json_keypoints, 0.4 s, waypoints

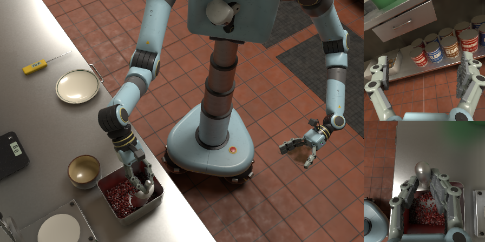R 717 -163 1101, 46 47 -75, 75 -66 5, 20. L 410 319 863, 74 -64 -19, -65 -63 -42, 104. Camera 1154 15 2168, -54 -9 -84, -19 98 1
{"right": {"points": [661.6, -218.9, 1191.1, 701.8, -149.5, 1099.6, 731.8, -175.8, 1101.5]}, "left": {"points": [320.7, 396.5, 886.7, 369.2, 280.5, 837.1, 450.3, 358.3, 889.5]}}

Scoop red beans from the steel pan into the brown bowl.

{"right": {"points": [657.5, -236.8, 1174.4, 713.2, -171.1, 1090.3, 726.8, -186.1, 1090.0]}, "left": {"points": [320.6, 396.4, 886.7, 369.1, 280.5, 837.2, 450.1, 358.3, 889.7]}}
